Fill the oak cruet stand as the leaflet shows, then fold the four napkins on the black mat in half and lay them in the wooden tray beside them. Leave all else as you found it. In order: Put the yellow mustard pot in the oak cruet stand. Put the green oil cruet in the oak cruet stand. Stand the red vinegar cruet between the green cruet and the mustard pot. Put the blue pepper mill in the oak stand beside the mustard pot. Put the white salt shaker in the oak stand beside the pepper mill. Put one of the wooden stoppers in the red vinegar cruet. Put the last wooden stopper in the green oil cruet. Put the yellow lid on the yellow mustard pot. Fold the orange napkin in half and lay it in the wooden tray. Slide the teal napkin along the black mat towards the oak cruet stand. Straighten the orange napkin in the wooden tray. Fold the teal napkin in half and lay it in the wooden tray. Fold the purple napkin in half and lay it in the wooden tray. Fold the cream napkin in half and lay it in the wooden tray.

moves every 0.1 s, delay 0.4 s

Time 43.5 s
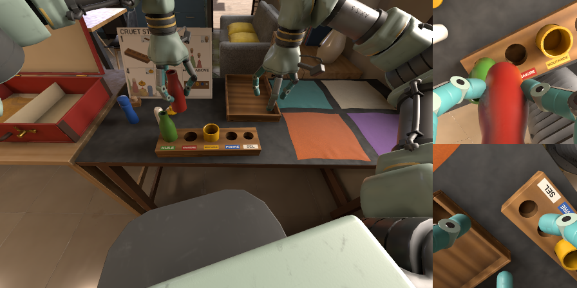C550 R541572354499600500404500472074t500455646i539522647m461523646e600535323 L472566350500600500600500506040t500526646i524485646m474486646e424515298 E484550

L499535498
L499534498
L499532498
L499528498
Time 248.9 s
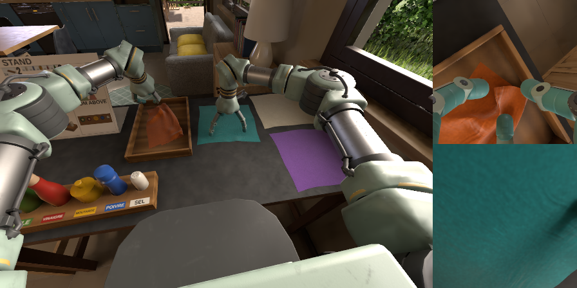C548 R511616378500600501517501401142t500417646i572539646m427538646e566551333 L425598404484586548490450586036t500526647i523487647m477487646e412546308 E490548

R503502481m504506499
R503503481t500501500i498503500
R503502482i498503500m503505499
R503502483
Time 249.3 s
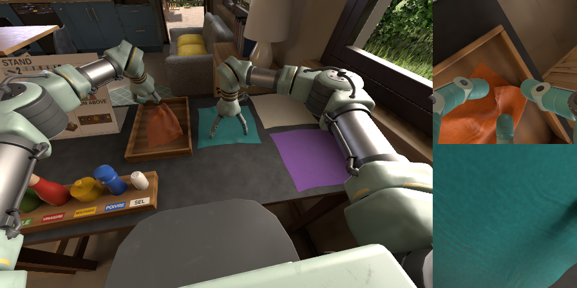C548 R512616373500600500516501401142t500418647i572540647m427539647e570551332 L425598404484586548490450586036t500526647i523487647m477487646e412546308 E490548

R503502486
R502502489
R502502492m501501500
Ri499503500m500501500
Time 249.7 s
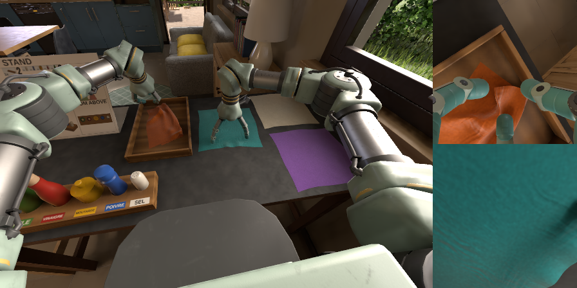C548 R512616368500600501517501401142t500417646i571540647m430543646e573551331 L425598404484586548490450586036t500526647i523487647m477487646e412546308 E490548

hold
Rt500502500m500501500
Ri499503500
Rm500501500
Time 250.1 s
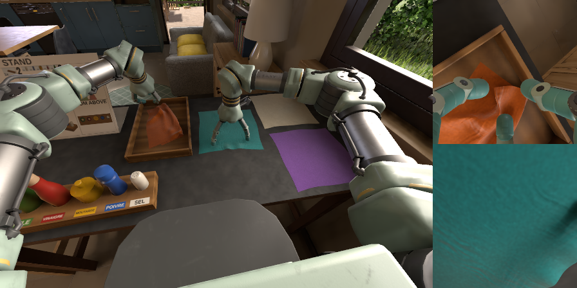C548 R513616366500600501517501401142t500417646i571541647m430542646e574551331 L425598404484586548490450586036t500526647i523487647m477487646e412546308 E490548

R501502495
R501502494m499500500
R502502490i499504499
R502502486
R503502482t500499500i500503499
R503502480m500503500
R503502479
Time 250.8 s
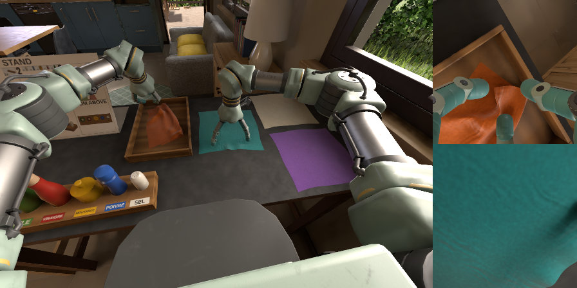C548 R513616365500600500517500401142t500419646i571541647m429540647e575551331 L425598404484586548490450586036t500526647i523487647m477487646e412546308 E490548

R503502479t500500501i500500501m501504500
R503502478
R503502478i499500500m502504499
R504502478t500501500m502504499
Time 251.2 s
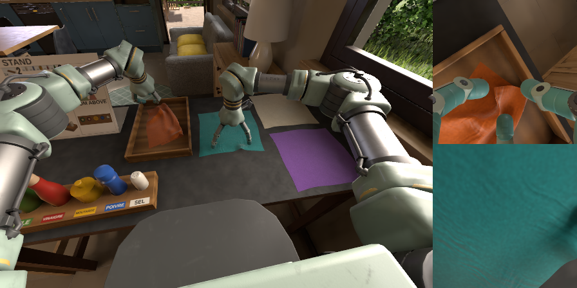C548 R514616361500600500517500401142t500418646i571543646m428539647e578551330 L425598404484586548490450586036t500526647i523487647m477487646e412546308 E490548

R504502478i498501500m502504500
R504502478t500502500m502503500
R503502478
R503502478t500502500
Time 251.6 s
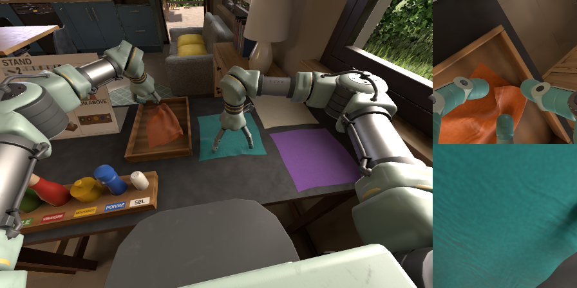C548 R514616355500600500517500401142t500417646i571541646m428541646e580551329 L425598404484586548490450586036t500526647i523487647m477487646e412546308 E490548

R503502478
R504502478m501502500
R504502479
R504502479t500500501
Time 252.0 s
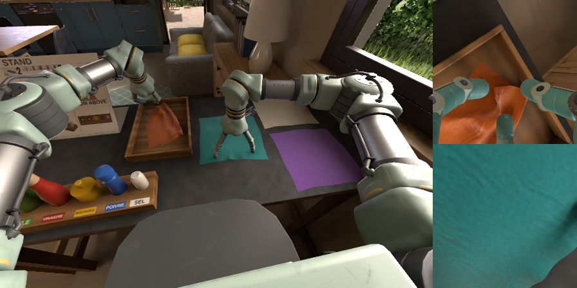C548 R515616349500600500517500401142t500418646i571540647m429542646e583552329 L425598404484586548490450586036t500526647i523487647m477487646e412546308 E490548

R504502478i499503500
R504502478m501501501
R504502478
R503502478i498504500
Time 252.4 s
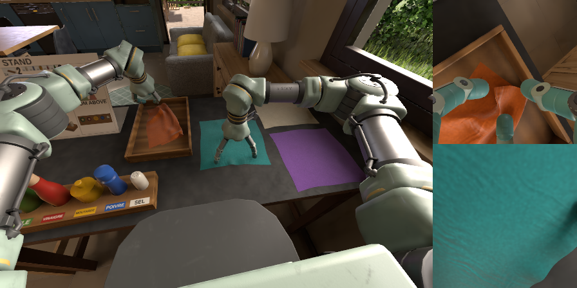C548 R516616343500600500517500401142t500419646i571540647m429542646e585552328 L425598404484586548490450586036t500526647i523487647m477487646e412546308 E490548

R503503478m501502500
R503503478
R504503478m501504499
R504503477m501505499
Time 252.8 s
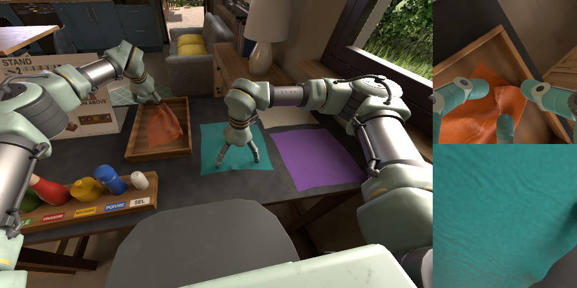C548 R517616337500600500517500401142t500418647i571541647m429540647e587552327 L425598404484586548490450586036t500526647i523487647m477487646e412546308 E490548

R504503478i499501500
R503502480t500501500m501505499
R503502484
R502502488
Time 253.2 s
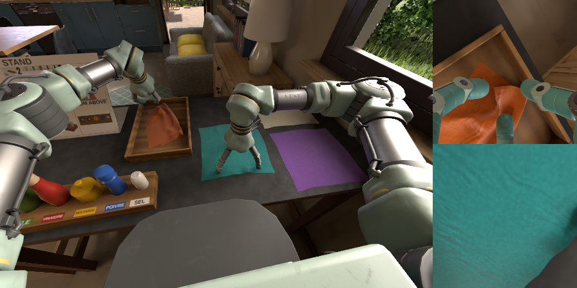C548 R518616332500600500517500401142t500418647i571542646m429539647e588553327 L425598404484586548490450586036t500526647i523487647m477487646e412546308 E490548

Rm501504500
hold
Ri498503500
R501502496m502500500
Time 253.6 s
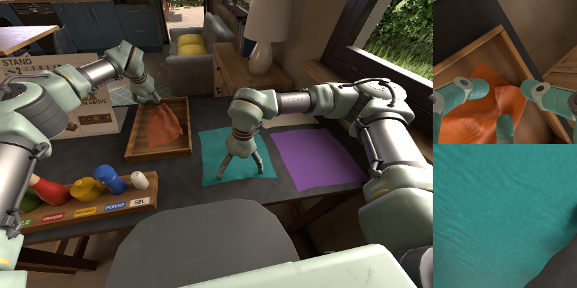C548 R518616327500600500517500401142t500418646i571540647m429543646e589553326 L425598404484586548490450586036t500526647i523487647m477487646e412546308 E490548

Rm502499501
Rt500502501i498504500m502498501
R501499497
R501496498m501497501
R500493498t500503501i499503500
R500491499m501497501
Rt500499500i501498500m500499500
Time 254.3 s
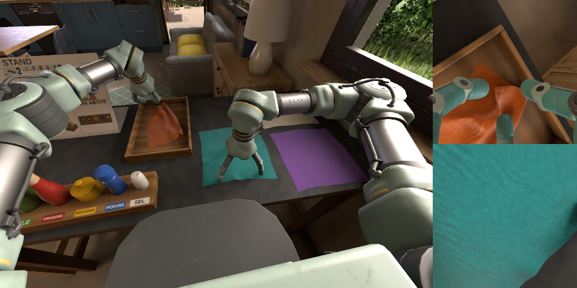C548 R519616327500600500517500401142t500417646i571541647m429544646e588553326 L425598404484586548490450586036t500526647i523487647m477487646e412546308 E490548

R500495500i501497500
hold
hold
hold
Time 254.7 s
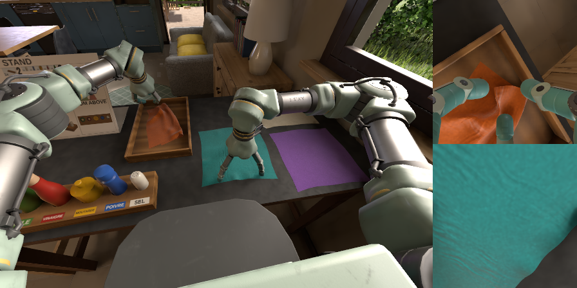C548 R519615326500600500517500401142t500420647i570544646m430541647e589552326 L425598404484586548490450586036t500526647i523487647m477487646e412546308 E490548

hold
hold
R499498499
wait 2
R499496499t500509500i493495500m507496500 Lt500503500i502499500m498499500
R499493499t500512500i490494500m510494500
R497487500i490494500m510494500 L501499499i502499500
R495482502t500508499i490495499m509495499 L502499499
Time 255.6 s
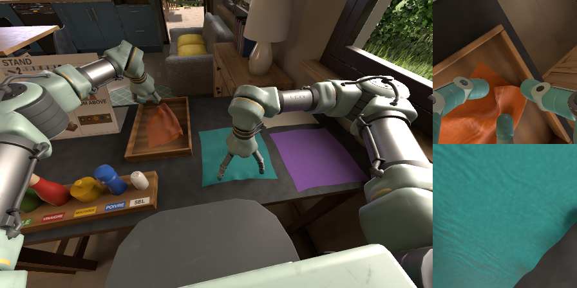C548 R519614327500600500517500401142t500418647i571541646m430541647e588552326 L425598404484586548490450586036t500526647i523487647m477487646e412546308 E490548

R489477505501500501500t500506500i490494500m509495500 L503499499501500499500
R482474509502500501500t500506500i490494500m510494500 L504500500
R473473513503500502500t500506500i489494500m510494500 L505500500
R467474517503500502500t500507500i490494500m510494500 L505500501501500499500
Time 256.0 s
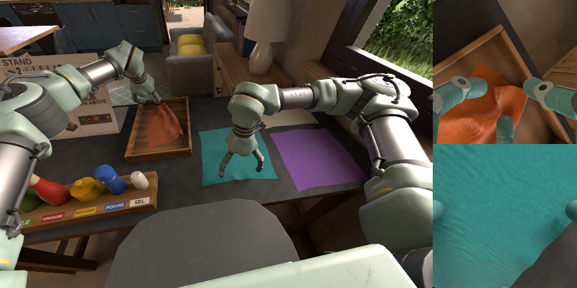C548 R518611327500600500517500401121t500430647i559534647m441534647e588550327 L426598404484586548490450586041t500529647i525486647m475486646e412547308 E490548

R463475519503500503500t500508500i490494500m510494500 L506500501
R461475520503500503500t500508500i490494500m510494500 L507501501501500498500
R461475520503500503500t500508500i490494500m510494500 L508501501501500498500
R461477520503500503500t500509500i490494500m510494500 L508501502502500498500
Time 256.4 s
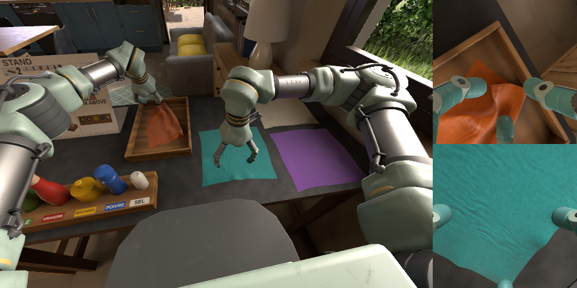C548 R510603331498600503517503401097t500439647i546527647m453527647e581545329 L427598404485586549490449586041t500529647i525486647m475486646e413547308 E490548

R461481520504500503500t500509500i490494500m511494500 L509501502502500498500
R462486520t500511500i490494500m511494500 L509501502
R462492520504501502500t500512500i496497500m505497500 L510501502502500498500
R463497520503501502500t500512500i496498500m504498500 L510501502
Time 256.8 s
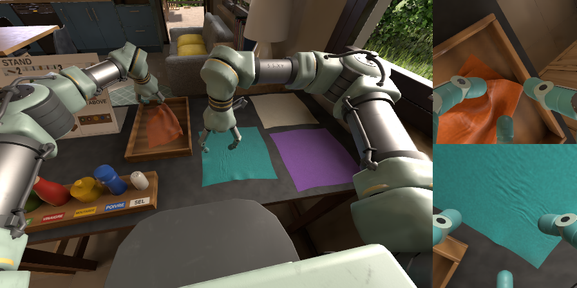C548 R498595338495600505517506402073t500449647i535520647m464520647e571540331 L430599405487586550489449585041t500529647i525486647m475486646e414548309 E490548

R463501520503500502500t500512500m502499500 L509501502502500498500
R464503520503500502500t500503499i494497499m506496499 L509501502
R464505519503500502500t500504500i499499500m501499500 L507500502
R464505519504500502500t500504499i497498499m503498499 L507500501501500499500
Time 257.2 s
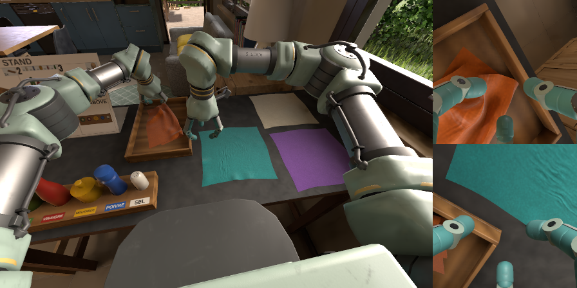C548 R485592345493599509516510402051t500462647i527515647m473516647e559538332 L433600407489585552488447584041t500529647i525486647m475486646e415549309 E490548

R464505519504500502500t500508498i494497498m506497498 L506500501501500499500
R465504519t500502500i501501500m499501500 L505500500501500499500
R468503518503500502500 L505500500501500499500
R472503516
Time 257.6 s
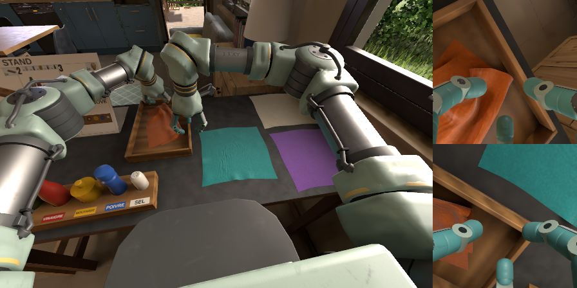C548 R474594352491599511516513402041t500469647i524514646m476513646e548539332 L435601408490584553487446583041t500529647i525486647m475486646e417550310 E490548

R479502512502500502500 L503499499
R486501507 L503498499
R493500503
R497499501
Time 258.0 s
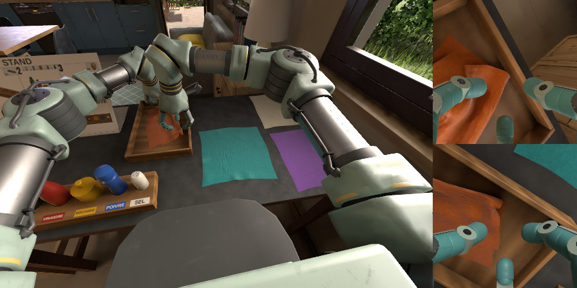C548 R463596358490598514516516402040t500472647i524514646m476514646e537540331 L436601409491584553486446583041t500529647i525486647m475486646e418550310 E490548

hold
R500499499501501500500
hold
hold
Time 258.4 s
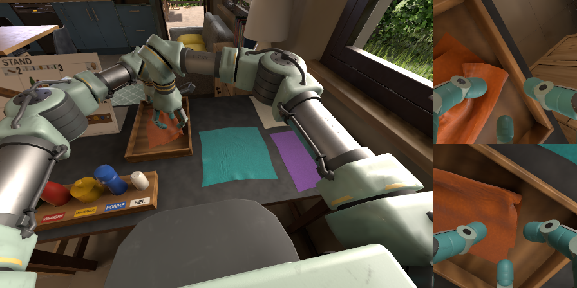C548 R459596360489598515515517403041t500471647i525514646m476514646e533541331 L437601409491584553486446583041t500529647i525486647m475486646e418550310 E490548

hold
R501498498500499500500 L501499498
R502498498500498501500 L502501499
R503498497501497501500 L505503500500499500500
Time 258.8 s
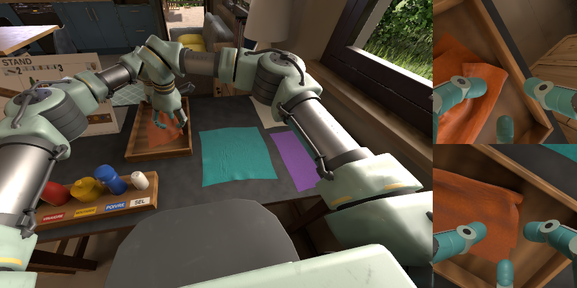C548 R459596361489598516515517403041t500471647i525514646m476514646e533541331 L437601409491584553486446583041t500529647i525486647m475486646e418550310 E490548

R504498497502497502500 L507505500
R505498495502496503500e510508503 L508506501500498500500
R506498494503495503500 L507508501501498500500
R506498493503493504500 L506509500
R507497493504492504500 L504509500
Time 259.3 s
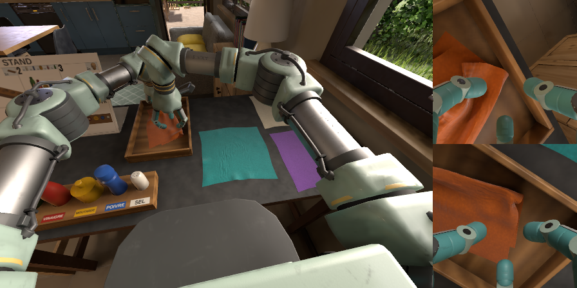C548 R459596360488598516517518403041t500471647i525514646m476514646e534541331 L438602409491584553486446583041t500529647i525486647m475486646e420551311 E490548

R507497492505491505500 L502509499500499500500
R507497491505491505500 L501509498
R507497492505492504500 L501510498
R506497493504493504500 L501509498
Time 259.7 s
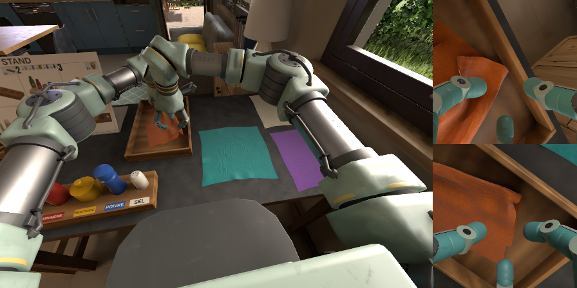C548 R460595359484597518522522405041t500471647i525514646m475514646e539543332 L440604410490584554484445582041t500529647i525486647m475486646e422553311 E490548

R505498493503494503500 L501508498
R505498495503495502500 L500507498
R503499496 L500505498
R503498497501498501500 L500503498
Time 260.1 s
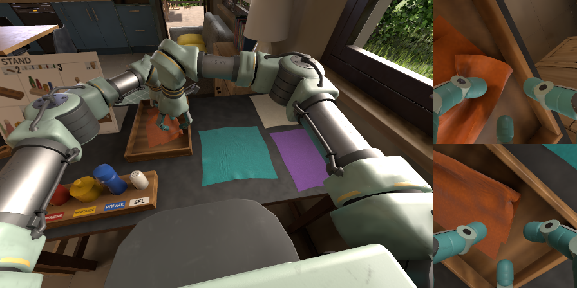C548 R462594357477595522529528409041t500471647i525514646m475514646e546544333 L440608410490584553484446582041t500529647i525486647m475486646e423555312 E490548

hold
L501500498
hold
R500499499
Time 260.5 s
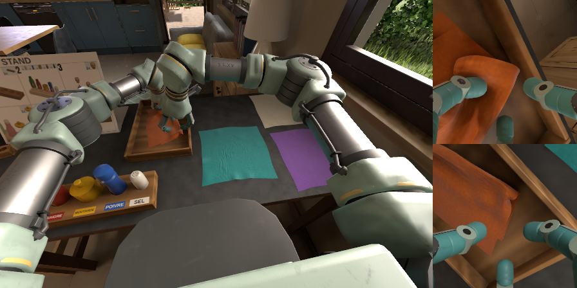C548 R463594355474594523533532411041t500471647i525514646m475514646e549545333 L440610410489584553484446582041t500529647i525486647m475486646e423556312 E490548

hold
hold
Lt500495500i495503500m504502500
L501499497
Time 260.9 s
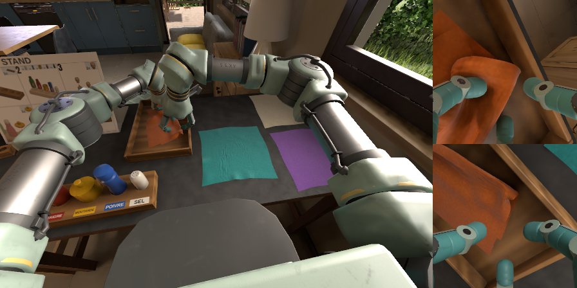C548 R463594355473593523534532411041t500471647i525514646m475514646e549545333 L440611410489584553484446582041t500529647i525486647m475486646e423556312 E490548

L501499496t500494500i495503500m504502500
L500500496t500495500i495503500m504502500
L500500496t500495500m504502500
Lm504502500
L500499496t500496499i495503498m504503499
Lt500499500i499500500m502501500
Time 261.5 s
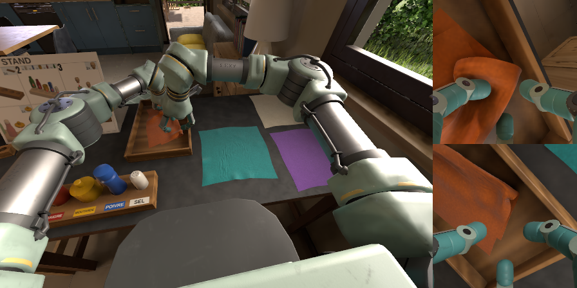C548 R463594355473593523534532411041t500471647i525514646m475514646e549545333 L440611410490584553484446582031t500523647i520489647m479488646e422556312 E490548

L500499497
hold
hold
hold
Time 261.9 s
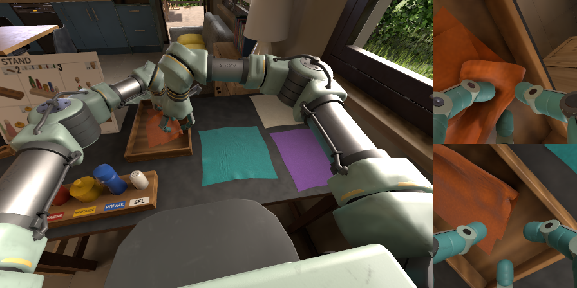C548 R463594355473593523534532411041t500471647i525514646m475514646e549545333 L440612409490584553484446582021t500518646i516491646m483490646e421557311 E490548

Lt500495500i495503500m504503500
L501499497
Lt500495500m504503500
L501499496t500495500i495503500m505503500
L501499496t500495500m505502500
Lt500498499i497502498m503501498
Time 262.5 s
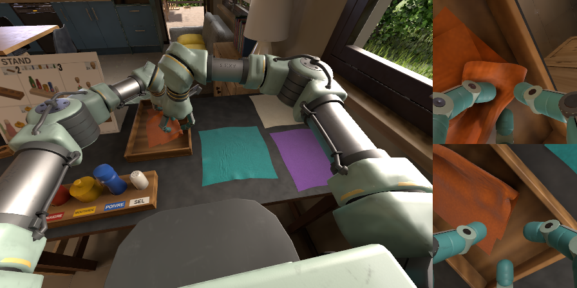C548 R463594355473593523534532411041t500471647i525514646m475514646e549545333 L440612409490584553484446582018t500517647i514491647m485491647e421557311 E490548

L501499497t500494497i492505496m508504496
L501500497t500494497i491505495m508504496
Li493504497
hold
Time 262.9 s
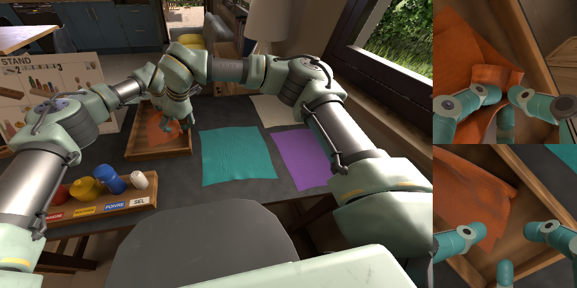C548 R463594355473593523534532411041t500471647i525514646m475514646e549545333 L440612408490584553484446582007t500511647i510494647m489494647e420557311 E490548

L500499498
hold
hold
L500497498t500493497i490504495m510506495
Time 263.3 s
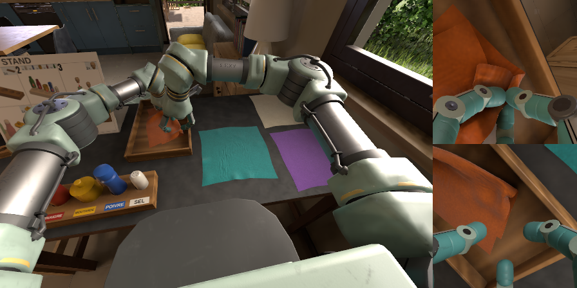C548 R463594355473593523534532411041t500471647i525514646m475514646e549545333 L440612408489584553484446582002t500509646i507497646m491495646e420557311 E490548

L500495497t500492496i490505494m511506494
L500492496
L500489496i490504494
L500487496
L500487496
L500488496
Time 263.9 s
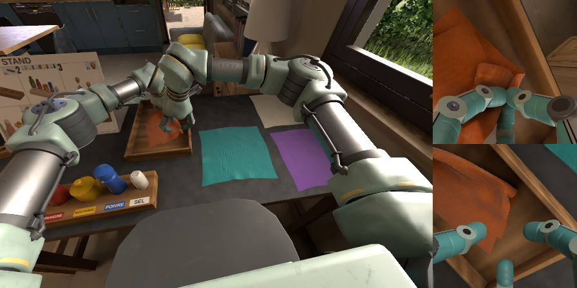C548 R463594355473593523534532411041t500471647i525514646m475514646e549545333 L440611408489584553484446582001t500508646i506499645m491495646e420556311 E490548

L500490497
L500493497
hold
hold
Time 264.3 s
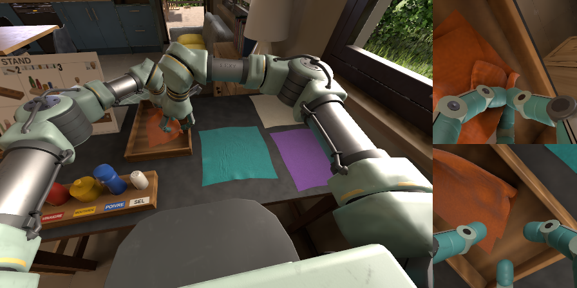C548 R463594355473593523534532411041t500471647i525514646m475514646e549545333 L440608407489584553484446582000t500508646i506499645m491495646e418554310 E490548

hold
L500497498
L500496498
L499493497500501499500
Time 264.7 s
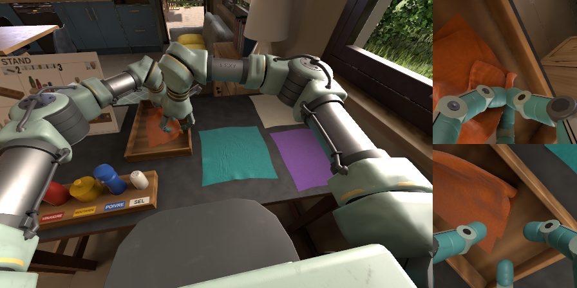C548 R463594355473593523534532411041t500471647i525514646m475514646e549545333 L440607407490584553484446582000t500508646i506499645m491495646e418553310 E490548

L498490496
L497486496499501498500
L497484495499501498500
L497482495498501498500
L497482494
L497482494499501498500
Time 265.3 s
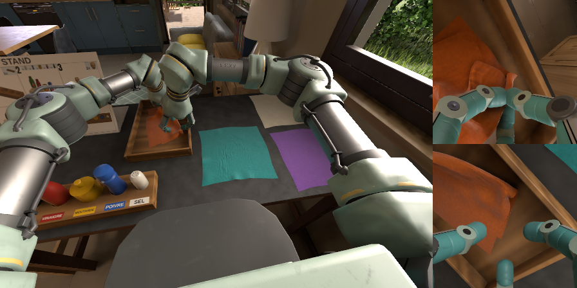C548 R463594355473593523534532411041t500471647i525514646m475514646e549545333 L440605406491584553484446583000t500508646i506499645m491495646e416552310 E490548

L497483494499502498500
L496483494499501498500
L495483494498501498500
L495483494
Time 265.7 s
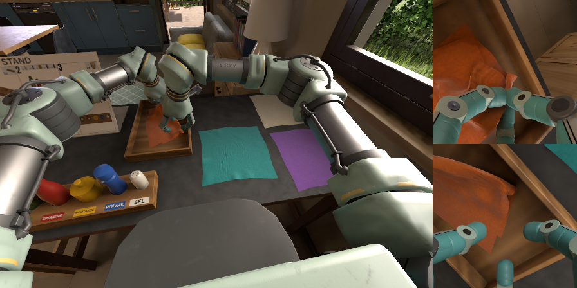C548 R463594355473593523534532411041t500471647i525514646m475514646e549545333 L438600405493585552484448584000t500508646i506499645m491495646e415549309 E490548

L495483493499500498500
L496483493499500498500
L496483493
L496484494499500499500
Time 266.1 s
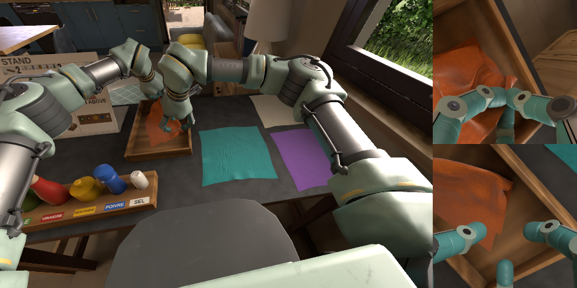C548 R463594355473593523534532411041t500471647i525514646m475514646e549545333 L437595404496586551484449585000t500508646i506499645m491495646e412546308 E490548

L496486494499500499500
L498489495499500499500
L499492496
hold
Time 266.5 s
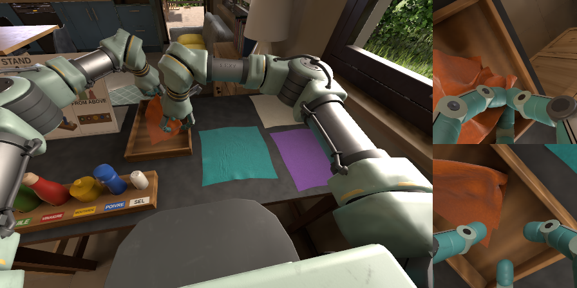C548 R463594355473593523534532411041t500471647i525514646m475514646e549545333 L436590402497587550483451585000t500508646i506499645m491495646e410543307 E490548

hold
hold
hold
L501499499
